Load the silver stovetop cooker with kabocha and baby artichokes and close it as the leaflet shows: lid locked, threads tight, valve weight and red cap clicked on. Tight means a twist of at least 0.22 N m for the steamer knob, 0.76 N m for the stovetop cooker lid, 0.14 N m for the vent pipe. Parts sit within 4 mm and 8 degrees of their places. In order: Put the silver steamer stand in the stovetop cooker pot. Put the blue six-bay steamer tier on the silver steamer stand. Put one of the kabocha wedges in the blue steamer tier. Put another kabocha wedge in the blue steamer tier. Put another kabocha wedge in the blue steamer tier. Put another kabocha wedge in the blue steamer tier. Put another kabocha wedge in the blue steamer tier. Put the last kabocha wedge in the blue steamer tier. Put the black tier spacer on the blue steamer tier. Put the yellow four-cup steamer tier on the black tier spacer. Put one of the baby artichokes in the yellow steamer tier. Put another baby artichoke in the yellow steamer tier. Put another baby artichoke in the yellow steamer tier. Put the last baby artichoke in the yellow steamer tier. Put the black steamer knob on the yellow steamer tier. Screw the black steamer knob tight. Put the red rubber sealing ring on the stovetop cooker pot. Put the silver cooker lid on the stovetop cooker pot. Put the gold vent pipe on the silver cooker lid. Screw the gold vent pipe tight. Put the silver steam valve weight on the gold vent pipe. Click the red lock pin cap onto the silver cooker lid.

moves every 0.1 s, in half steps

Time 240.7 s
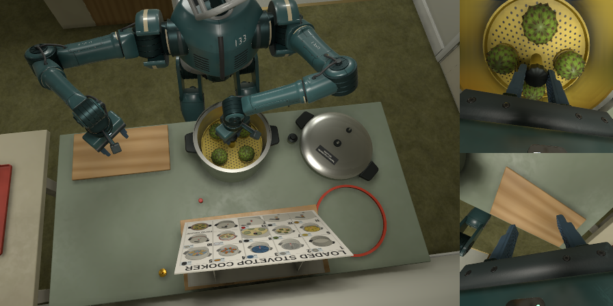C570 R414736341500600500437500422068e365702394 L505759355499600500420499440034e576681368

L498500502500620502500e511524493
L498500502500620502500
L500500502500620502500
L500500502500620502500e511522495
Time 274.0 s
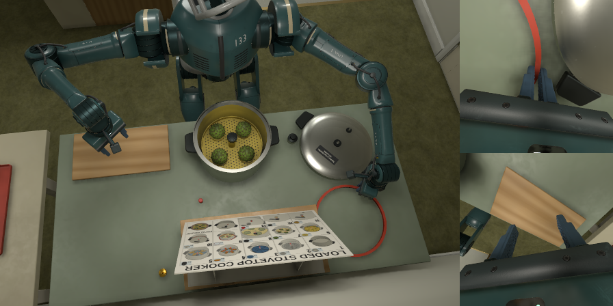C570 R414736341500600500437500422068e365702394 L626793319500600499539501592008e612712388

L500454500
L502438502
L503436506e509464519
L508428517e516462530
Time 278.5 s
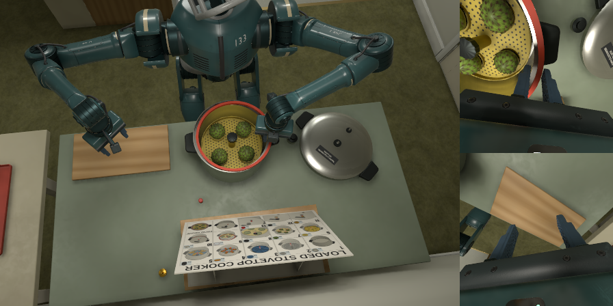C570 R414736341500600500437500422068e365702394 L536750350499600500599501487020e601679386

L490500501
L492500501
L494500501
L494500501
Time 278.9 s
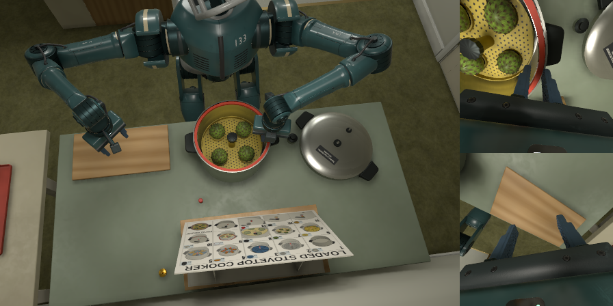C570 R414736341500600500437500422068e365702394 L535750350499600500599501487020e600679385

L496500501
L498496500
L500474500
L500446500
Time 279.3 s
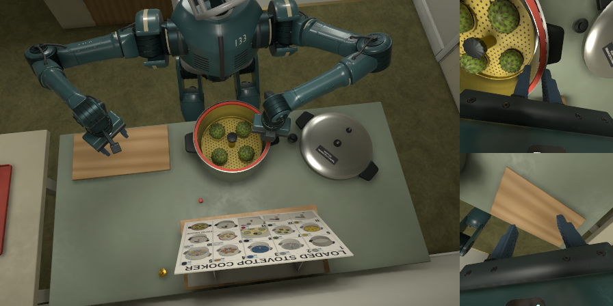C570 R414736341500600500437500422068e365702394 L534746350499600500599501487020e600678385

L500420500
L500408500
L500422500e494470517
L500446500e494476513
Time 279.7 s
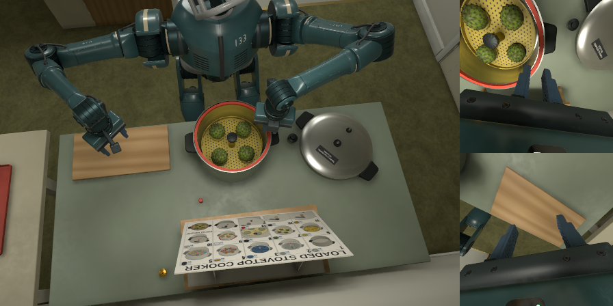C570 R414736341500600500437500422068e365702394 L534729350499600500599501487020e599672389

L500474500
hold
hold
B500501501
B499505508
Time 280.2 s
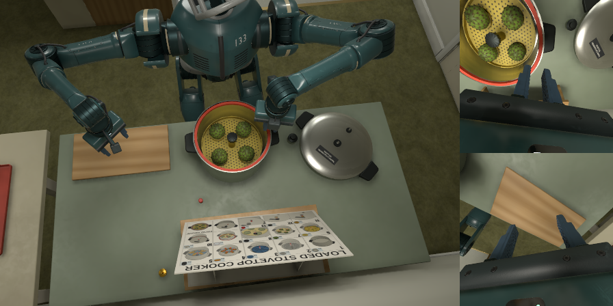C570 R414736340500600500437500422068e365702394 L535727350499600500599501487020e599671390

B496512521
B493520535
B490527546
B489530552
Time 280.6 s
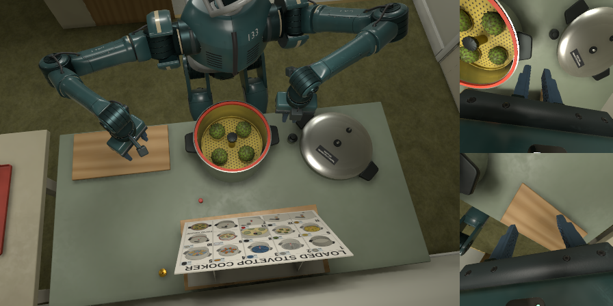C570 R434736337500600500446500416068e377702386 L553727360499600500600501498020e610671403

B489530552
B490527547
B492522538
B495513524
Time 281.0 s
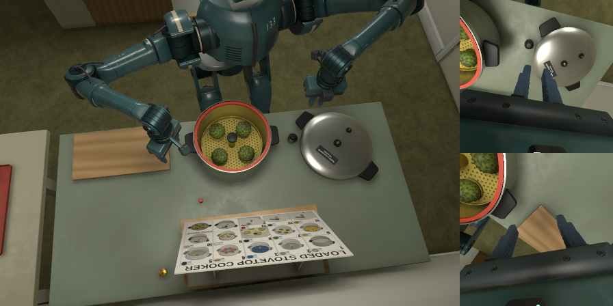C570 R458736336500600500457500410068e396702376 L573727374498600499599502511020e625671426

B498505510
hold
hold
hold
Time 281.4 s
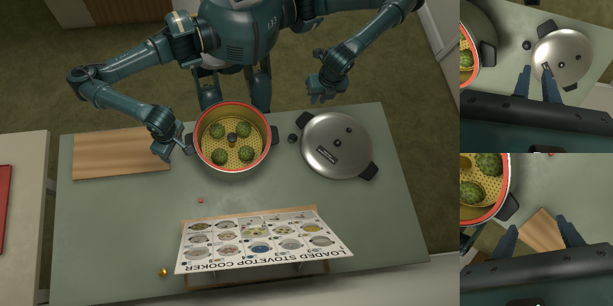C570 R459736336500600500458500409068e399702375 L573727375499600500599501511020e627671429

hold
hold
R502498500 L500496500
R511482506 L500478500
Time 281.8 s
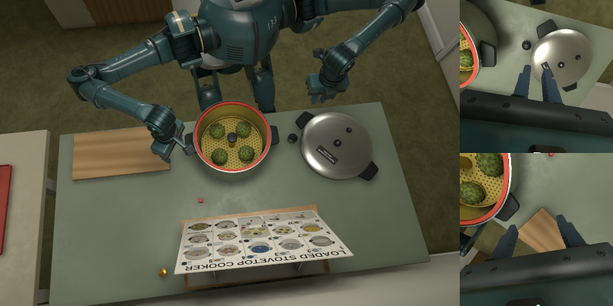C570 R459736336500600500458500409068e399702375 L574726375499600500599501511020e627671429

R528468514500500500528 L500452500
R563466529500502500500 L500424500
R595476543500504500500 L500404500
R616488552500506500500e564452446 L500394500
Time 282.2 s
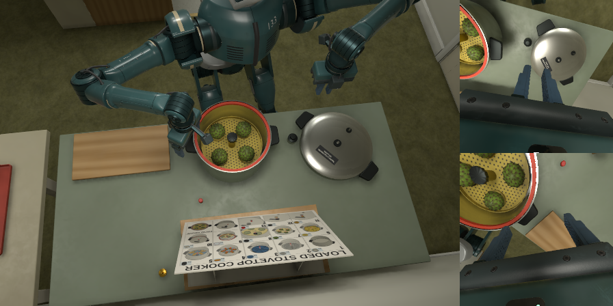C570 R475729343500600500456500410095e405696369 L574709375499600499599502511020e624666431

R625500557500508500500e578448444 L504398499500502500540
R627508558500510500500e595450442 L515422490500506500540
R627514558502510498500e600456447 L531454482500510500540
R629520558502510498500e613458453 L551496468500524500540
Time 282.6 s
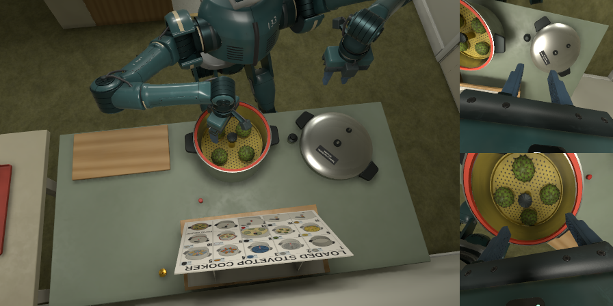C570 R501731355500600500450500413096e424686357 L578695372498600499600502505047e621662431

R627524558500510498500 L566532458500540500540
R628528556500512498500 L577564450500564498540e530548484
R628530556500512498500 L580582446500584498535e533554482
R626534555500510498500 L580594448500596500500e533562482
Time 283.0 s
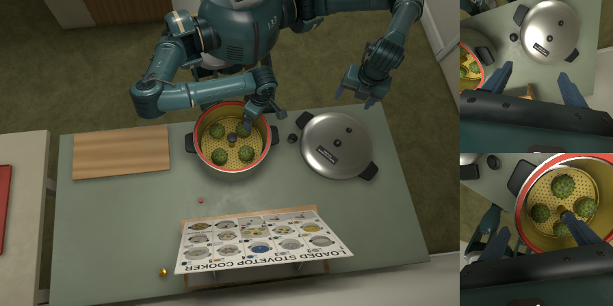C570 R528737367499600500443500418096e452679350 L594709362499600500590501456083e626671427

R626538555500510498500 L581600450500600500500
R624544553500510498500 L581602450498602500500
R620550553500510498500 L577604450498602500500
R618558552500512498500 L573606451498602500500
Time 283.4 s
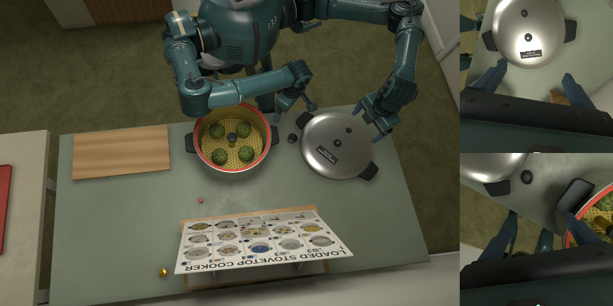C570 R554746378499600500437500422096e481680351 L611731351499600500537500407096e632686423

R614568550500512498500 L573608453498604500500
R605580544500508498500 L571608455498604500500e501554476
R592592539498506498500 L569610455498602498500e494550471
R569594527498506498500 L562608456498592498500
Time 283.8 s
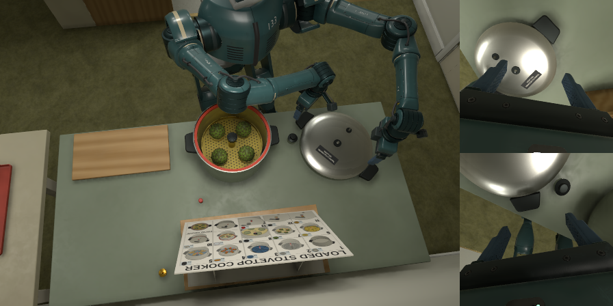C570 R574764388499600500432500426096e505689359 L626754342499600500465500406096e632698418

R544588516 L556602461498578500500
R524568505 L547594468498556500500
R510546499 L536580475498534500500
R502524498 L521560483498516498500
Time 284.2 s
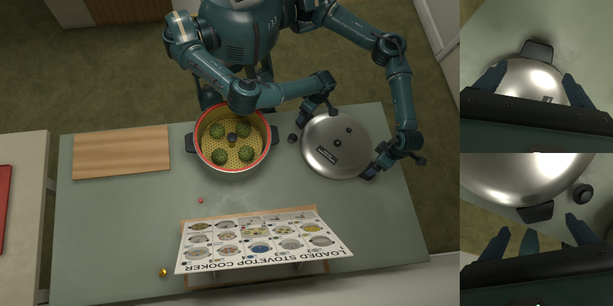C570 R579777389499600500432500427096e513698363 L636773336499600500434499425096e629709411

L509542491498506498500
L503520496
L502506498500500500500
hold
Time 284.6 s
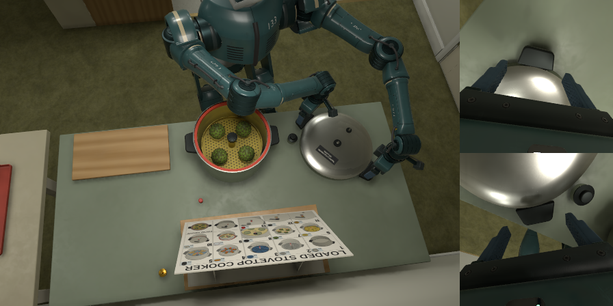C570 R579777389500600500432500427096e513699363 L637777336500600500433500426096e627712410

hold
hold
hold
R502516500 L500518498
R504536499500502498500 L500536498
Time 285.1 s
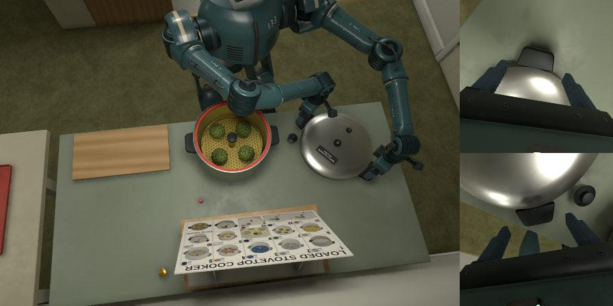C570 R579779389500600500431500427096e513699363 L636779335500600500433500426096e627712409

R504554499 L500556498
R502560498 L500560498
R500552502 L498554500
R500536500 L500538500498500500500
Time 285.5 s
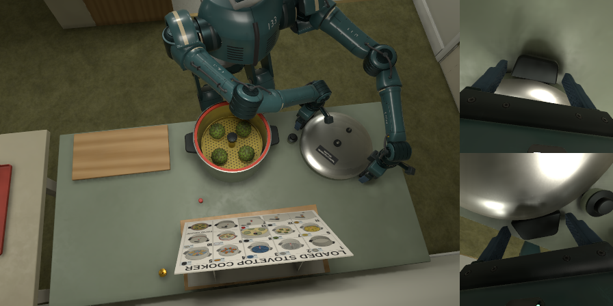C570 R580790389501600500431501428096e515706363 L636791335500600500433500426096e625718408

R500520500e500524498 L500522500
R500512500e497522496 L500512500
Re495514495 L500506500
R500502500 L500502500
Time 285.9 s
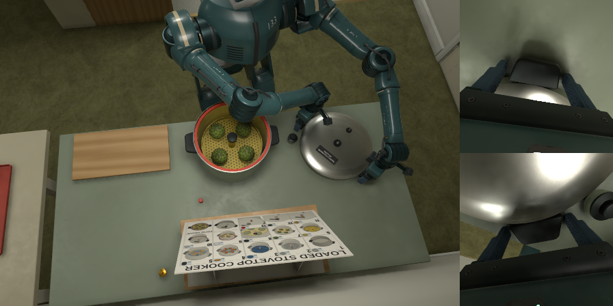C570 R580793388501600500431501428096e514710363 L636794335500600499433499426096e625720408

hold
hold
R500500500500500500473 L500500500500500500473
hold
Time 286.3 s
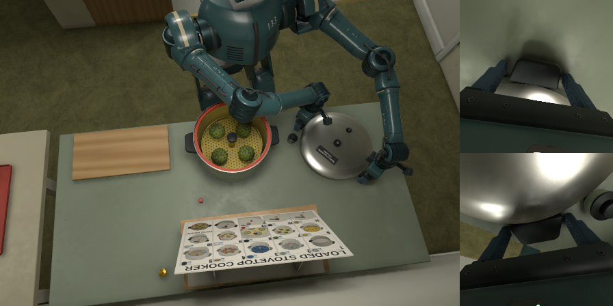C570 R580793388501600500431500428090e514710363 L637793335500600499433499426091e625720408

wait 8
L498500498
hold
hold
R500476500 L498476500
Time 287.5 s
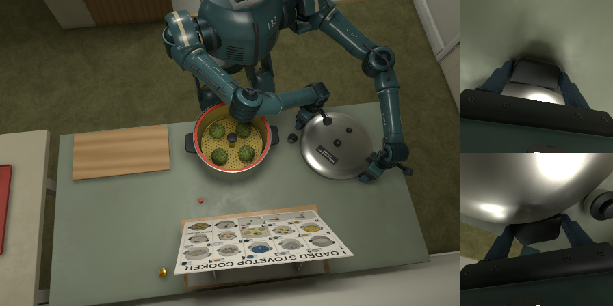C570 R580793388501600500431500428081e514710363 L637793335500600499433499426080e625720408

R500448500 L498450500
R498414498500496500500 L500412500
R493396495500494500500 L499390504500496500500
R478384487500488500500 L499382510500488500500e515438520
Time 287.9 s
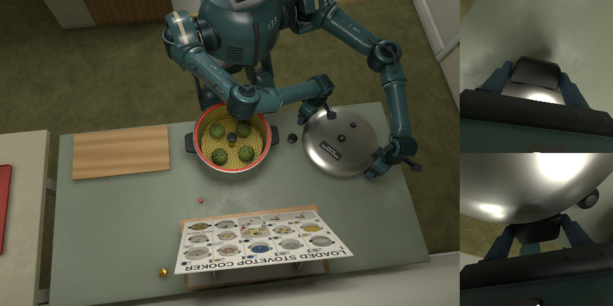C570 R579778388501600500431501427081e512702361 L636778335500600499433499425080e627713410

R461384479500478500500 L493386519500480500500e517436522
R440390466500468500500 L488390531500470502500
R424396453500460500500 L478396541500462500500
R409404443500454500500 L465404550500456502500
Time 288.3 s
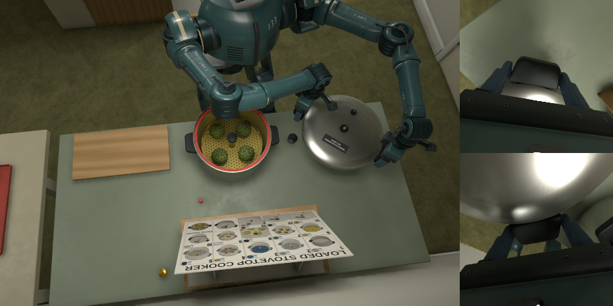C570 R567755381500600500448500414081e498689355 L634755341500600499450499413080e632700417

R398412436500452500500 L450414554500454502500
R392424433500452498500 L434424556500452502500
R391432429500452498500 L420434556500452502500
R391444429502452498500 L407444558499452504500
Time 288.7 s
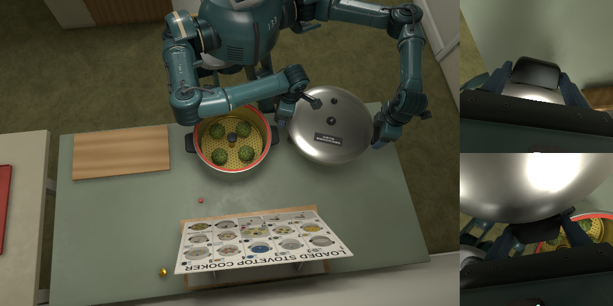C570 R544739368500600500482500402080e472685348 L622739353501600499483500401080e636692426

R393452427502452498500 L399452559499454504500
R395462427500452498500e385510501 L387460557497454504500e498468518
R399468428500454500500e394514508 L379468556497454504500e493466509
R404476431502454500500e406520511 L371476555497454504500e486466498
